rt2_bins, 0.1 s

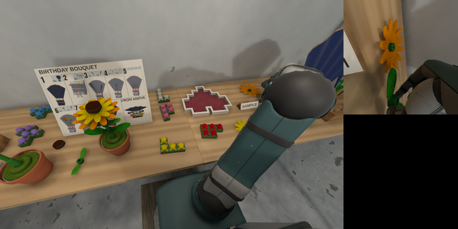R 445 -518 59, -10 -71 -70, 99 -14 0, 10, tips 15 29 124, 15 64 126, 6 44 73. Base. Head -12 49. Camera 17 157 507, 65 -13 -75, -20 -98 0

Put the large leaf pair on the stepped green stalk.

0 133 144 136 128 128 133 235 128 128 128 128 128 128 128 128 128 128 128 128 128 128
